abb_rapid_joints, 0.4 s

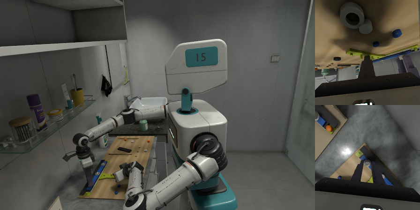R joints 86 10 -93 52 -91 85 18, 594 -93 51, 0 0 -100, 40 -91 0, 29. L joints 69 19 -101 107 16 -42 64, 458 -148 35, 48 -68 -56, 82 57 0, 0. Torso joints 379. Base. Camera 296 804 765, -11 -94 -33, -99 13 -7
T_ROB_R: MoveAbsJ [86.5,10.2,-92.5,51.9,-91.0,85.4,18.0], vmax, fine, tool0;
T_ROB_R: g_MoveTo 29.4;
T_ROB_L: MoveAbsJ [68.9,18.6,-100.9,106.7,16.1,-41.6,64.1], vmax, fine, tool0;
T_ROB_L: g_MoveTo 0.0;
Set_torso [379.0];
Set_base [0.0,0.0,0.0];

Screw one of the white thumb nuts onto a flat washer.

T_ROB_R: MoveAbsJ [86.4,9.8,-92.4,50.8,-90.6,85.6,-32.6], vmax, fine, tool0;
T_ROB_L: MoveAbsJ [69.0,18.3,-101.4,106.0,17.1,-41.6,63.9], vmax, fine, tool0;
Set_base [0.0,-0.1,0.0];
